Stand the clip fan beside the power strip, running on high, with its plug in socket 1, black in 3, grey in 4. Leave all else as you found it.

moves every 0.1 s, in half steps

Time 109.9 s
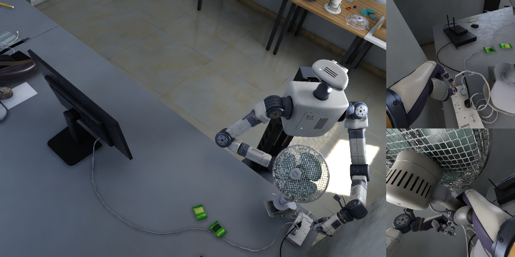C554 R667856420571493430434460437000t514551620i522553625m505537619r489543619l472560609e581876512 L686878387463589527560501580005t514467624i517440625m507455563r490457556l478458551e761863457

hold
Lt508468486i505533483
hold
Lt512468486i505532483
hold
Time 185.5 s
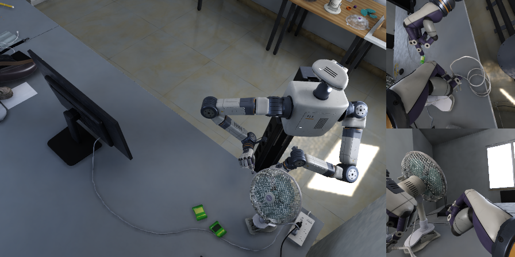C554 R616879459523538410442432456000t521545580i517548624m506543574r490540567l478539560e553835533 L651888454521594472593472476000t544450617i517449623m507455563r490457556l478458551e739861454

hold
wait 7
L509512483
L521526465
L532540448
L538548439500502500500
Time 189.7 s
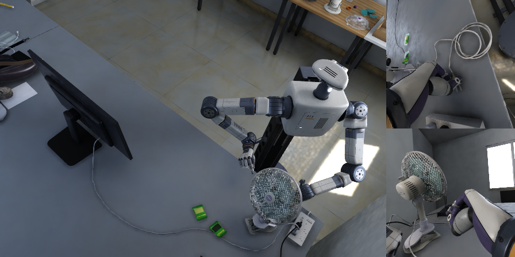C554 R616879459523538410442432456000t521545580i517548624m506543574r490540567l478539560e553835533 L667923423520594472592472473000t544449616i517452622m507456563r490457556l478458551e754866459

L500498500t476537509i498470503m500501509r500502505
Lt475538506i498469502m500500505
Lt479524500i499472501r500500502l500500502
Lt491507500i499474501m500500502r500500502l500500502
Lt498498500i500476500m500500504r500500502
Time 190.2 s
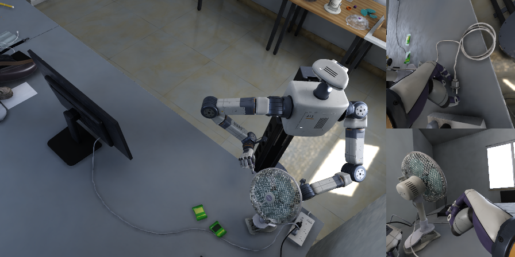C554 R616879459523538410442432456000t521545580i517548624m506543574r490540567l478539560e553835533 L667921423520594472592473473034t512491624i516428624m507456571r490459562l478460557e754866458

R498500498 Li500477500r500500502l500500502
Lt502497500i499478500r500500502
Li500479500
L500510502r500501501
L500500502i500480500r500501501l501501501
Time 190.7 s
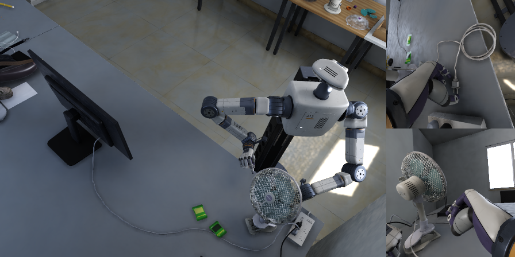C554 R616878459523538410442431456000t521545580i517548624m506543574r490540567l478539560e553835532 L667921423519594472593473473033t515486624i515420624m507456575r490459565l478460559e754866458

L502488502i500482500
L502478500i500488500
L500470498i500497501
L500478500i500513501
L500490500i500517501
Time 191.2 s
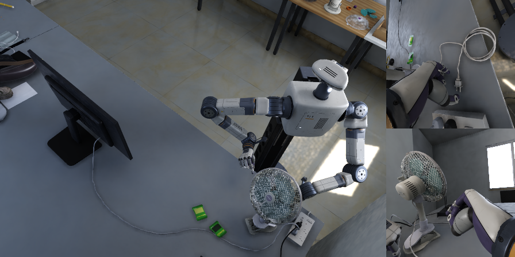C554 R616879459523538410442432456000t521545580i517548624m506543574r490540567l478539560e553835532 L667916423520594472592472473040t515486624i515406625m507456575r490460566l479461560e755864457

Li500514500
hold
hold
Li500501500
hold
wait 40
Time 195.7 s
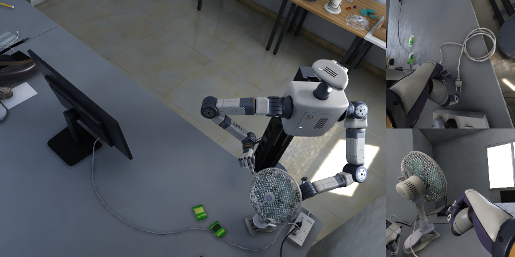C554 R616879459523538410442432456000t521545580i517548624m506543574r490540567l478539560e553835532 L667915423520594472592472473033t515486624i515421625m507456575r490460566l479461560e754864457

L502492504492492501500t500498500i500502500
L505484508484482503500t501492499i501508499m500500499
L509478513473474506500t500498500i500502500
L509476515468468506500t501489499i501511499m500500498r500500499l500500499
L505478514463466507500t500502501i500497501m499500500r500500501l501500500
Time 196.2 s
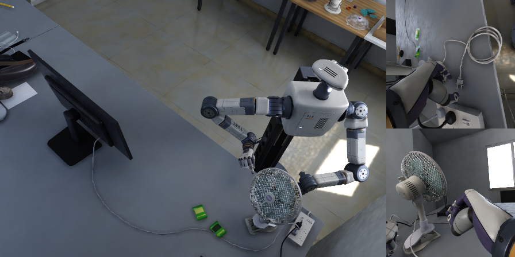C554 R616879459523538410442432456000t521545580i517548624m506543574r490540567l478539560e553835532 L669911425523589461596472493024t515481624i515426625m507456574r490460566l479461559e759867460

L501484512463464507500l500500501
L499490510463466507500m500500501r500500501l500500501
L497496508464466505500t500503500
L495498508464466505500
L493498508463464507500
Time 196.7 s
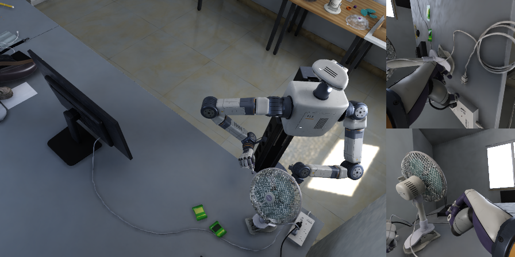C554 R616879459523538410442432456000t521545580i517548624m506543574r490540567l478539560e553835532 L669909427532576444594481529029t515484625i515423626m506456574r490460566l479461560e757875468

L495498508463464507500
L496498506464466505500
L496498506468472506500
L496498504476478504500
L498500502486486503500
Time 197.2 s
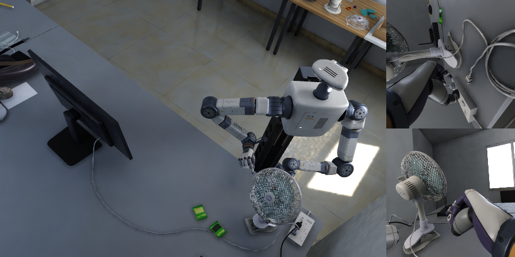C554 R616879459523538410442432456000t521545580i517548624m506543574r490540567l478539560e553835532 L668907428544561435583498555029t515484625i515423626m506456574r490460566l479461560e749881476

hold
hold
hold
hold
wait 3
L500540494498514498500t500494500i500506500e521496493
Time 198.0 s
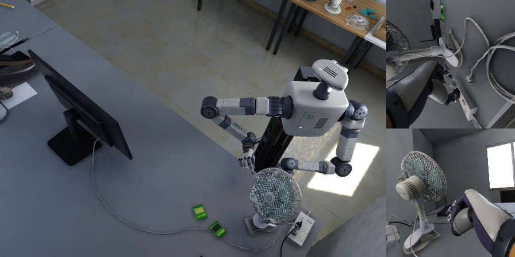C554 R616879459523538410442432456000t521545580i517548624m506543574r490540567l478539560e553835532 L668908428545560434582500557029t515484625i515423626m506456574r490460566l479461560e748882476

L499578488498524498500e534494494
L501586486498520498500t500494500i500506500
L501562492500510500500t500495500i500507500
L500532500t500496500i500507500
L500512500t500496500i500507500
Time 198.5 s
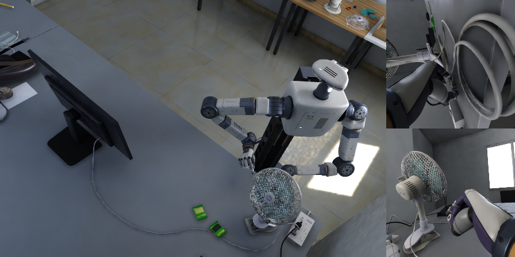C554 R616879459523538410442432456000t521545580i517548624m506543574r490540567l478539560e553835532 L668923426538559429588499547015t515475625i515434626m506456574r490460566l479461560e752882477

Lt500495500i500507500
Lt499495500i500507500
Lt500495500i501508500
Lt500495500
Lt501488496i502514495m500500499r500500498l500500499
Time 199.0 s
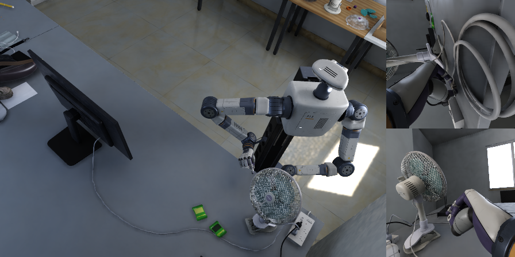C554 R616879459523538410442432456000t521545580i517548624m506543574r490540567l478539560e553835532 L668923426538559429588499547008t515471625i516441627m506456574r490460566l479461560e752882477

Lt502475491i504525488m500500497r500500497l501500497
Lt504466484i507533481r500500497
Lt504466485i506531483m500500497r500500497l501499497
Lt506465485i505532483m500500497r500500497l501499497
Lt506466486m500500497r500500497
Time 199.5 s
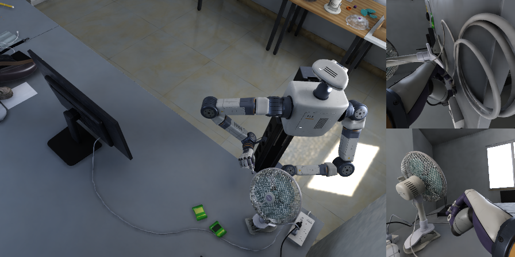C554 R616879459523538410442432456000t521545580i517548624m506543574r490540567l478539560e553835532 L668923425538559429588499547006t513470624i516443625m507456569r490460562l479460555e752882477

Lm500500497r500500497l500500498
Lt507465485m500500497r500500497l500500498
hold
Lm500500497r500499498l500499498
hold
hold
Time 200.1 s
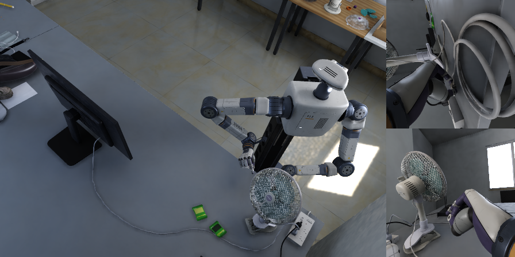C554 R616879459523538410442432456000t521545580i517548624m506543574r490540567l478539560e553835532 L668923426538559429588499547006t514470624i516443626m507456565r490459558l479459552e752882477

Lm500499498r500499499l500499499
hold
hold
Lr499499499
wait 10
Lt507465484r500499499
hold
hold
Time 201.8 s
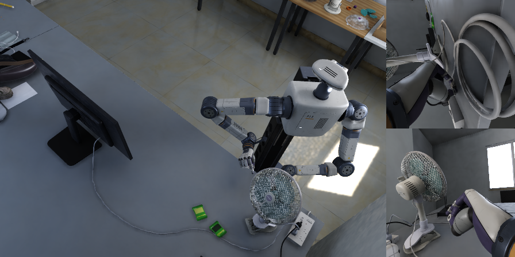C554 R616879459523538410442432456000t521545580i517548624m506543574r490540567l478539560e553835532 L668923425538559429588499547006t516469624i516442626m507455563r490457556l478458551e752882477

hold
hold
hold
hold
hold
hold
hold
hold
Lt504466485
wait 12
Lt503471488i506528486
Lt501487497i502513496
Lt500501500i500499500
Lt500503500i500497500
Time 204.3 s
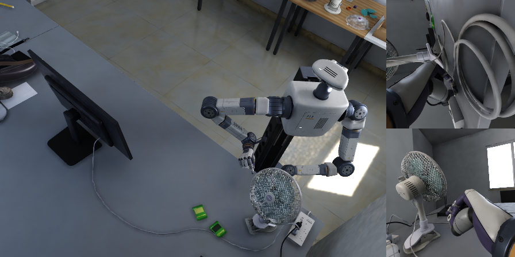C554 R616879459523538410442432456000t521545580i517548624m506543574r490540567l478539560e553835532 L668923426538559429588499547009t516471625i516440626m507455563r490457556l478458551e752882477

Lt500504499i499496499
Lt500507499i499490499m500502503r500502504l500501502
Lt499505500m500501503r500501504l501502505
Lt499501500i500495500m500501507r500502507l500501504
Lm500500506
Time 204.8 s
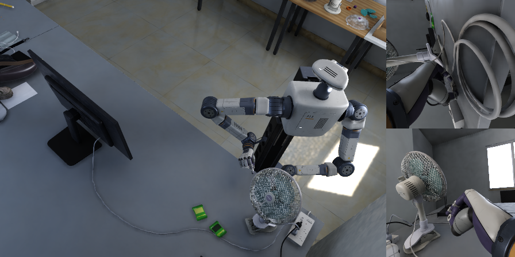C554 R616879459523538410442432456000t521545580i517548624m506543574r490540567l478539560e553835532 L668923426538559429588499547019t515477624i515431625m507456567r490459560l478460555e752882477

Lt499498500m500499504r500500503l500500502
Lm499499503r500500502
L502502500500490500500t500499500r500500502
L502502498500478500500m500500502r500500502l500500502
L500502498500480500500m500500502r500500502
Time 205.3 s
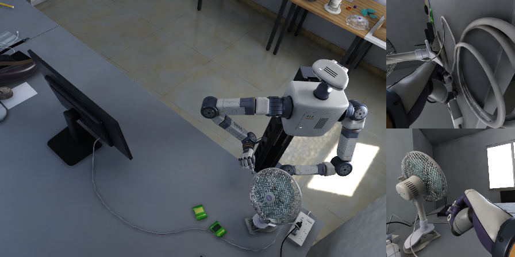C554 R616879459523538410442432456000t521545580i517548624m506543574r490540567l478539560e553835532 L668923425544559432584500555017t515475624i515431625m506456572r490459565l478460558e750883478

hold
Ll501500501
Lm500500501
Ll501501501
hold
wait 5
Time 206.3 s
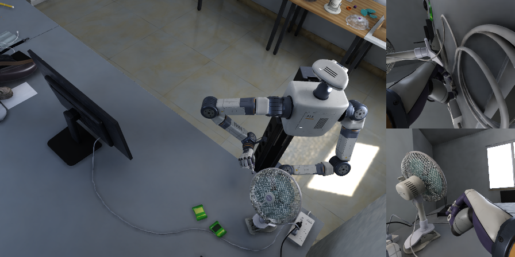C554 R616879459523538410442432456000t521545580i517548624m506543574r490540567l478539560e553835532 L668923425546559433583499556017t515475624i515431625m506456574r490459566l479461560e748883479

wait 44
L500500500500492500500
L500500500500486500500
L498500502500482500500
L498500502500480500500
L498500502500480500500
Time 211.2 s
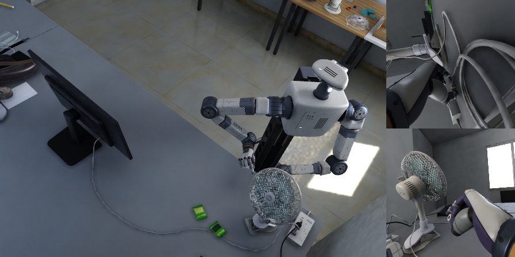C554 R616879459523538410442432456000t521545580i517548624m506543574r490540567l478539560e553835532 L668923426553559439576500565017t515475624i515431625m506456574r490459566l479461560e743884480

L500500500500482500500
L500500500
L500500500500496500500
hold
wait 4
Lt500496500i500504500
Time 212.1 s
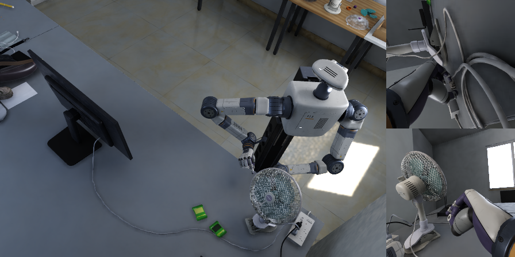C554 R616879459523538410442432456000t521545580i517548624m506543574r490540567l478539560e553835532 L668923426558559443570499571017t515475624i515431625m506456574r490459566l479461560e739884482

hold
Li500505500
Lt500497500i500505500
Lt500497500i500505500
Lt500497500i500505500
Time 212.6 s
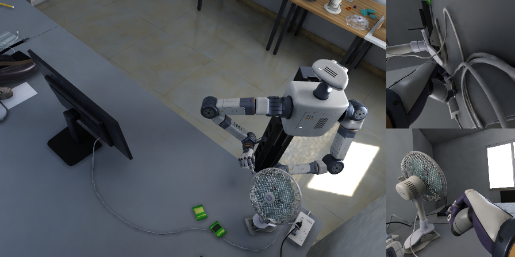C554 R616879459523538410442432456000t521545580i517548624m506543574r490540567l478539560e553835532 L668923426558559443570499571009t515470624i515438626m506456574r490459566l479461560e739884482

Lt500501500i500501499
Lt501489497i502513496m500500499r500500498l500500499
Lt502476491i504524490m500500497r500500497l500500497
Lt504467486i506530485l501500497
Lm500500497r500500497
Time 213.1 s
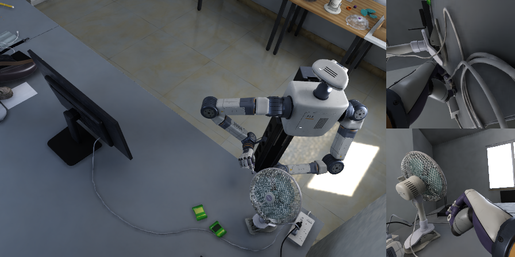C554 R616879459523538410442432456000t521545580i517548624m506543574r490540567l478539560e553835532 L669923426558559443570499571005t515469624i516441625m506456572r490460564l479461557e739884482

Li506530485m500500497r500500497l501499497
Lm500500497
Lm500500497r500500497l500500498
Lm500500497r500500497l500500498
hold
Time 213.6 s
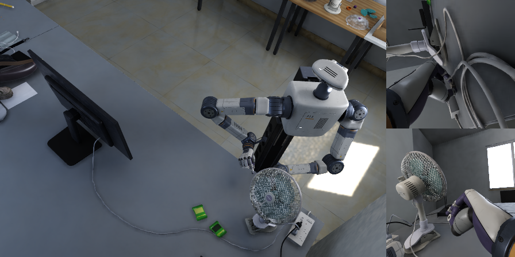C554 R616879459523538410442432456000t521545580i517548624m506543574r490540567l478539560e553835532 L669923426558559443570499571005t515468624i516441625m506456568r490460560l479460554e739884482

Lm500500497r500499497l500499498
hold
Lm500500497
hold
Lm500499498r499499499l500499499
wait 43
Lt505468486i506529486r500499499
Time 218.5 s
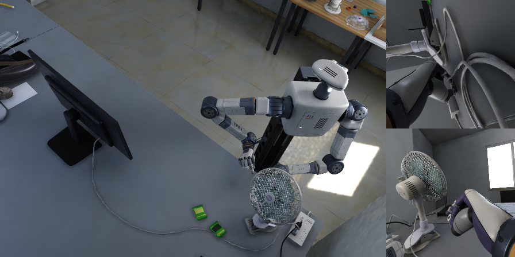C554 R616879459523538410442432456000t521545580i517548624m506543574r490540567l478539560e553835532 L669923426558559443570499571006t515468624i516441625m507455563r490458556l478458551e739884482

hold
L500498500
L502486502
L504470502e507496488
L506452502502500502500e511494485
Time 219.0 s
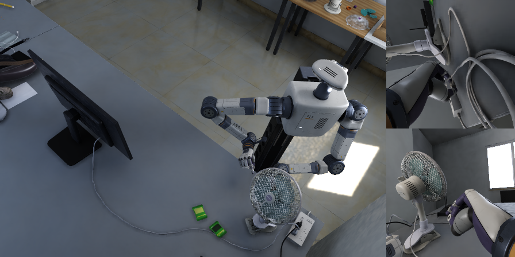C554 R616879459523538410442432456000t521545580i517548624m506543574r490540567l478539560e553835532 L669919426558559443570500571005t516468624i516440625m507455563r490457556l478458551e740884481

L510438501506498504500e515492485
L518426495515498517500e527492488
L527420488524496528500e539492487
L535418482531496536500e545494487
L535424480535496539500e541494489
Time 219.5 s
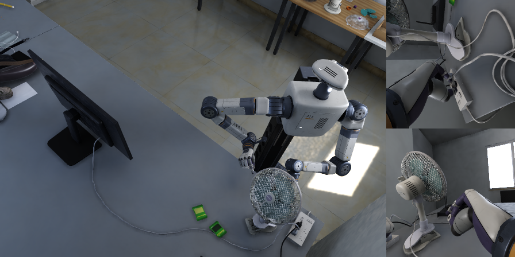C554 R616879459523538410442432456000t521545580i517548624m506543574r490540567l478539560e553835532 L673904425547575454569501572005t516468624i516440625m507455563r490457556l478458551e747882477

L536428473535496541500
L532436466535496541500
L531444456535496541500
R504500498 L528452446535496541500e530478472
R521500491500496500500 L525462436535496541500e541462457
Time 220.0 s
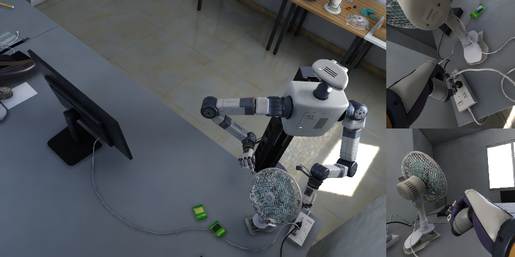C554 R616879459523538410442432456000t521545580i517548624m506543574r490540567l478539560e553835533 L681888416514598485566502575005t516468624i516440625m507455563r490457556l478458551e755880474

R543498485500490500500 L521470425535496541500e548452449
R568498477500486500500 L520476417535496541500e531458458
R584496472500482500500 L520480411535496543500i506530485e521462461
R590496470500480500500 L518484411535496543500e515460461
R590496470500480500500 L518484411533496540500e505462462
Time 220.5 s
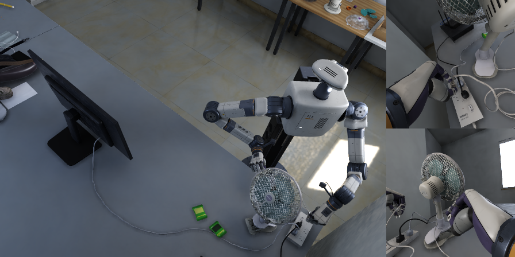C554 R635878453534538414448431449000t521545580i517548624m506543574r490540567l478539560e559847536 L684883396479597515562501578005t516468624i516440625m507455563r490457556l478458551e763869463

R578498474500484500500 L515486425529498536500e496464466
R562498478500486500500 L510490443522498530500e498468472
R535500488 L506494466513498517500e503478482
hold
R502500500
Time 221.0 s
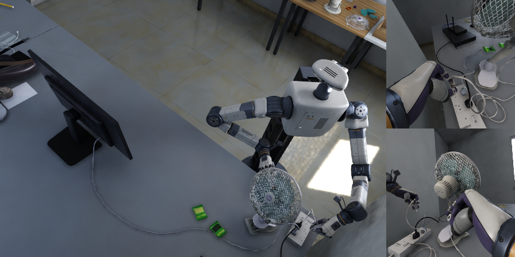C554 R646878449541538417452431445000t521545580i517548624m506543574r490540567l478539560e565858535 L686881386463589527561501579005t516468624i516440625m507455563r490457556l478458551e763862457

hold
hold
hold
Lt503469486
hold
hold
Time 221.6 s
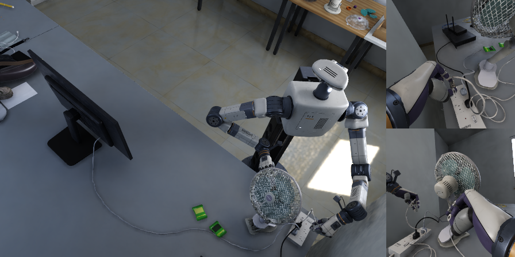C554 R646878449541538417452431445000t521545580i517548624m506543574r490540567l478539560e565858535 L686881386463589527561501579005t515468624i516440625m507455563r490457556l478458551e763862457

hold
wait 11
L500510498
L500522498
L498532498502498502500
R502500498 L498532496
